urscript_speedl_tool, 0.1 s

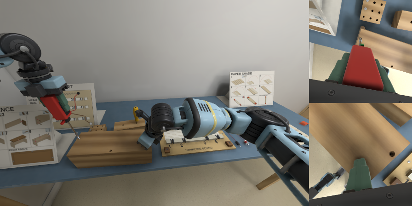R -48 414 281, -34 92 19, 47 0 88, 0. L -369 245 316, 0 100 0, 99 0 15, 42. Base. Camera 547, 0 57 82, 100 0 0

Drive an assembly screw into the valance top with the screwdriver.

speedl(in_tool([0.000, 0.000, 0.000, 0.00, 0.00, 0.00]), a=5) # right
rq_move(255) # right
speedl(in_tool([0.007, -0.005, 0.022, 0.00, 0.00, 0.00]), a=5) # left
rq_move(181) # left
set_base([0.000, 0.000, 0.00])
